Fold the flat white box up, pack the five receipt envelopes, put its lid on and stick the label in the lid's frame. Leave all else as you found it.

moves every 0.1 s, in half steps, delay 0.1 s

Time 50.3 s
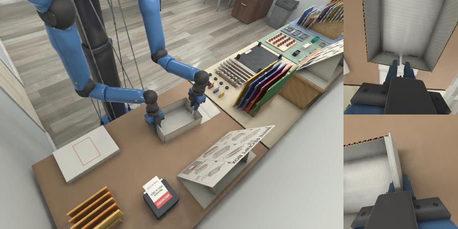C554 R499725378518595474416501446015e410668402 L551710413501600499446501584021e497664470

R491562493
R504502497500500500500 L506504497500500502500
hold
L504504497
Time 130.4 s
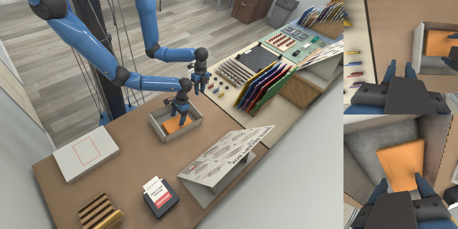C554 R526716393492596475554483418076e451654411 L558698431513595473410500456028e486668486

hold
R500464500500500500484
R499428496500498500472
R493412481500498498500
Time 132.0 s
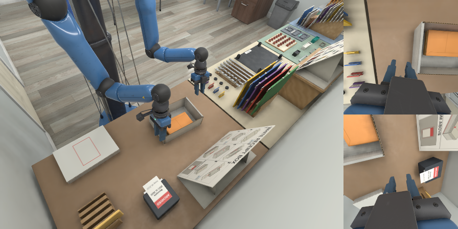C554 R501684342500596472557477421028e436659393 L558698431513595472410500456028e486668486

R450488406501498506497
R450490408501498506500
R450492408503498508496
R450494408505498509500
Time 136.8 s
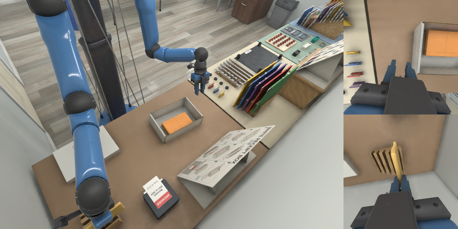C554 R460675267486598484565496424008e434632347 L558698431513595473410500456028e486668486

R547506596493502495500
R547508598493502495500
R547508598493502495500
R547508596493502493500
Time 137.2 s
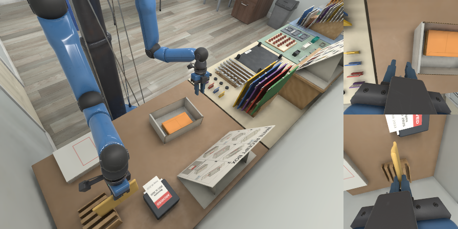C554 R471677287490597477563489423008e435646363 L559698431513595473410500456028e486668486

R549508596493502493500
R549508598493502495500
R547508596493504495500
R547506596493504493500
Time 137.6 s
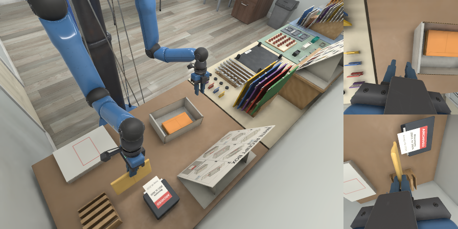C554 R481678308494596472561481423008e435655378 L558698431513595473410500456028e486668486

R546506594493502493500
R546506594493502495500
R546506594493502495500
R546506594493502493500
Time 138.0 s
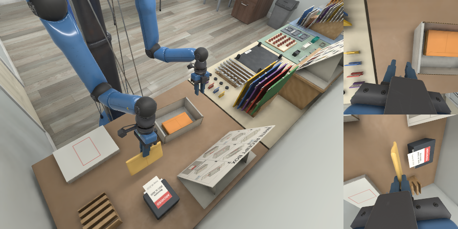C554 R492679329498594466558473423008e434659390 L558698431513595473410500456028e486668486

R546506594493502493500
R546506592493502493500
R548506592493502493500
R548504594493502493500
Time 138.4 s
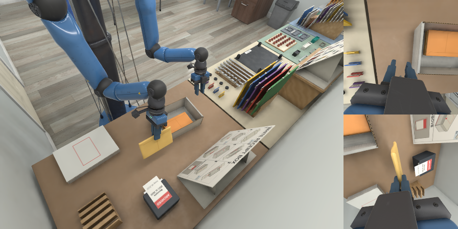C554 R502681349502592460555466424008e434662400 L558698431513595473410500456028e486668486

R546506594493502495500
R546506592493502495500
R546504592493502493500
R546504592493502493500
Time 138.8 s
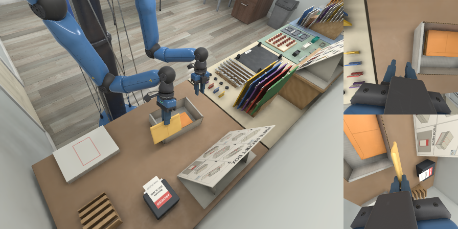C554 R512682370505589455552459425008e437661408 L558698431513595473410500456028e486668486

R546506594493502493500
R546504592493502493500
R543504585493502495500
R535504572495502495500
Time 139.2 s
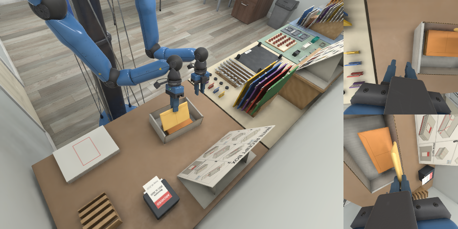C554 R522683389508586449549452427008e442659415 L558698431513595473410500456028e486668486

R521502543497500496500
hold
hold
hold
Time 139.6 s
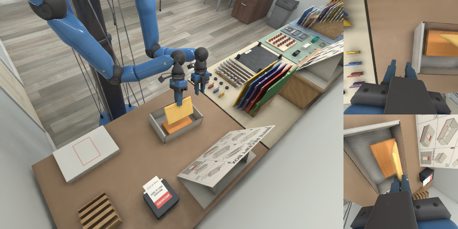C554 R525684395510585448548450428008e444658417 L559698431513595472410500456028e486668486

hold
R510528486505500503500
R520558471507500505535
R520570469507500505500
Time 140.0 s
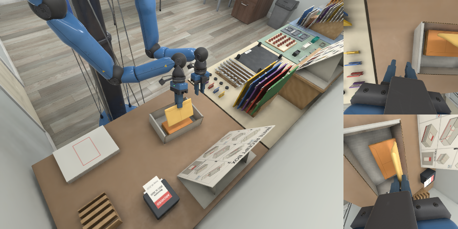C554 R527690392508586450549453426008e445658416 L558698432513595472410500456028e486668486

R515566478509500505540
R503552493516500510540
R493542509524500515540
R488542516524500515540
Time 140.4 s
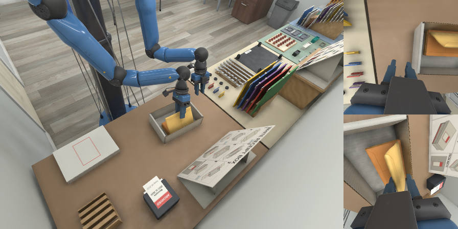C554 R529701389502591458551463422039e447657414 L559698431513595473410500456028e486668486

R490546516522500513529
R492550513518500511500
R493548509513500508500
R497528505
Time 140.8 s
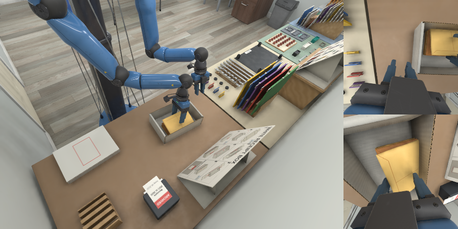C554 R526713393492596474554482418076e451654411 L559698431513595473410500456028e486668486

hold
R498500500
R498500500
hold
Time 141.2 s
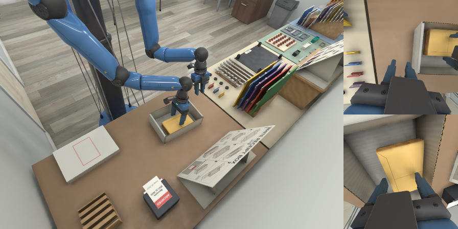C554 R526714393492596474554482418076e451654411 L558698431513595472410500456028e486668486

hold
R502462500500500502482
R500424500500500502474
R500412500
R498422500
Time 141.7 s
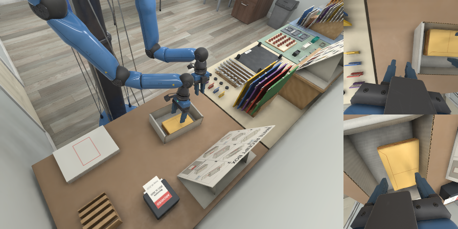C554 R526704393492596474554483418069e452654411 L559698431513595473410500456028e486668486

R500450500500500500500
hold
hold
hold
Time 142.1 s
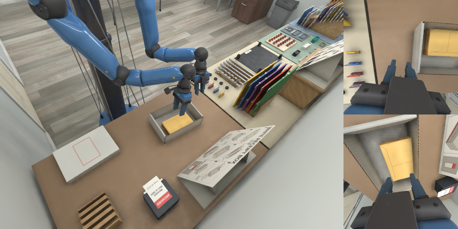C554 R526695393492596475554483418050e453653411 L558698431513595472410500456028e486668486

hold
R498498500
hold
hold
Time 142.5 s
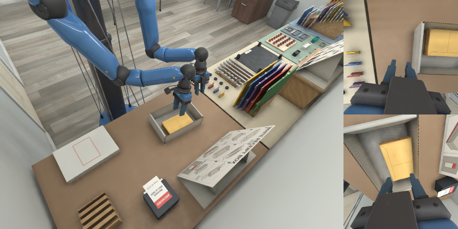C554 R526695393492596474554483418050e453653411 L558698431513595472410500456028e486668486

hold
B499500496
B500500484
B500500467
B501500452
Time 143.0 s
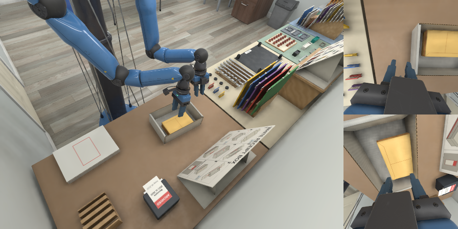C554 R522695388490596475550483415050e450653410 L557698425512595472408500460028e486668483

B500499441
B501499435
B501500435
B501500440
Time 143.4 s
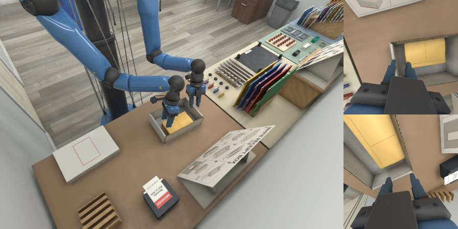C554 R506695370486596477533483407050e439653405 L546698400506595470402500478028e489668471

B500500450
B500500464
B500500480
hold
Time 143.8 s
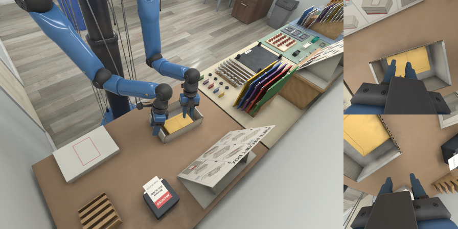C554 R494695362484596479522483404050e432653404 L538698387503595470401500490028e489668463

hold
R496500499500502500495 L496500501500500500497 B500500500
R468506487499508496500 L469500495500494502500
R433512474501518492486 L433500486501490504500
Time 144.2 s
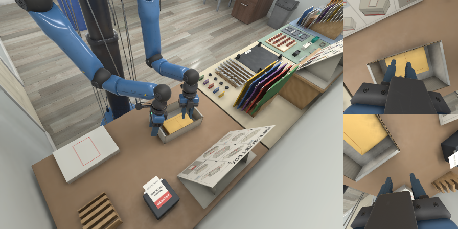C554 R492696360484597479519482403050e429655404 L535698386503595470401499488025e488668464

R401516462502526488500 L402500480499486508494
R384516455502530486478 L383500477499482510489
R378520454500532486500 L377502476499480510500
R380520453500532486491 L377504474499480510495
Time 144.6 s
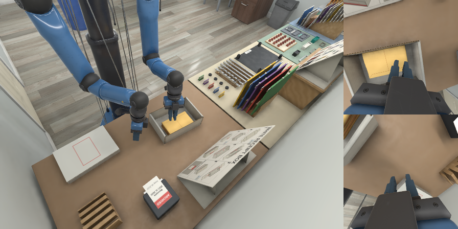C554 R468700351490598483496483402028e411663406 L512698381501595470403493475014e483668469

R380520453500532486500 L377508476499480510500
R379520451500532488491 L377510476499482510500
R379520451502534488500 L375512474499482510500
R379520451502534486497 L377514472499480510493
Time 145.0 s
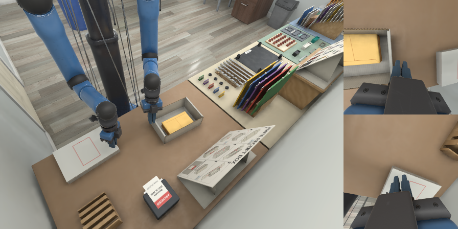C554 R441704341497599486470486406009e396667410 L485701376499595470409487461008e482668470

R379520449500532486500 L377518474500480512500
R379520449500532488495 L377522474500482512500
R379518449500532488500 L379528474498482510500
R379520451500532486500 L385536477498480510500
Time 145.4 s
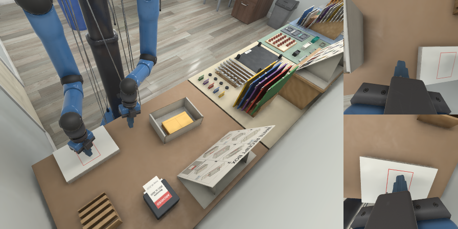C554 R418708331504599487449491414000e390667412 L461705371497595470415482450000e480668465

R381520451500532486500 L406538480499484510500
R383518451500532488500 L427536485501488508500
R398516456501528490500 L460522492
R420512463501522492500 L487508496498498502500
